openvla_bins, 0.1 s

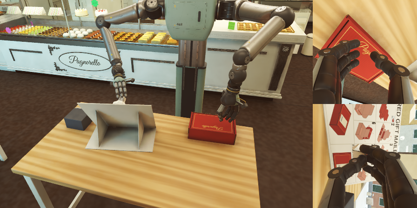R -202 -45 1306, 23 73 -65, 2 -67 -74, 0, tips 0 -6 144, 23 0 144, 0 7 147, -23 1 145. L 343 70 1124, -10 86 50, -89 14 -43, 20, tips 0 20 145, 23 -18 147, 0 -18 147, -23 -18 147. Base. Camera 1642, -3 -83 -55

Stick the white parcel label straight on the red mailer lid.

146 130 124 128 129 128 0 128 128 128 128 128 128 128 128 128 128 128 128 128 128 128 128 128 128 41 128 128 128 128 128 128 128 128 128 128 128 128 128 128 128
